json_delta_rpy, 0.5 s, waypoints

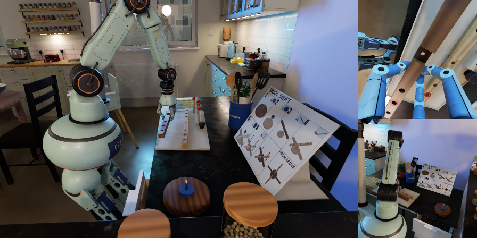R 267 240 77, -2 5 -100, 100 -1 -2, 18, tips 0 -26 146, 6 11 141, -6 11 141. Base. Camera 462 -783 527, -12 91 -40, 99 12 -3

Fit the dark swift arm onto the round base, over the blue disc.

{"arm": {"position": {"x": 28.0, "y": -109.3, "z": 38.1}, "rotation": {"roll": 0.5, "pitch": 0.3, "yaw": -7.9}, "grip": 0.03, "thumb": {"thumb_x": 0.0, "thumb_y": 35.0, "thumb_z": -21.0}, "index": {"index_x": -5.1, "index_y": -27.2, "index_z": -12.0}, "middle": {"middle_x": 4.9, "middle_y": -28.2, "middle_z": -12.0}}}
